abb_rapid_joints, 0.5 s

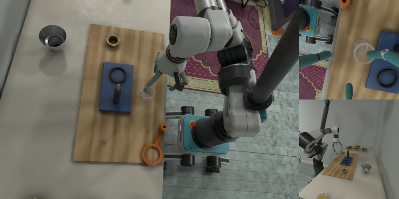R joints 153 36 -78 128 137 -96 114, 434 -49 123, 0 0 -100, 96 -28 0, 82, tips 0 -47 200, 41 23 199, -41 23 199. Torso joints 86. Camera 587 262 817, -17 -33 -93, -98 -6 19
MoveAbsJ [152.8,36.2,-78.4,128.3,136.7,-95.9,113.9], vmax, fine, tool0;
g_MoveTo 81.5;
Set_thumb [0.0,-47.3,199.6];
Set_index [40.9,23.5,199.4];
Set_middle [-40.7,23.5,199.5];
Set_torso [85.8];

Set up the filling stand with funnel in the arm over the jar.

MoveAbsJ [148.2,33.8,-82.4,130.2,129.0,-91.4,114.8], vmax, fine, tool0;
g_MoveTo 71.2;
Set_thumb [0.0,-40.7,199.7];
Set_index [36.9,21.5,199.4];
Set_middle [-36.0,20.6,199.5];
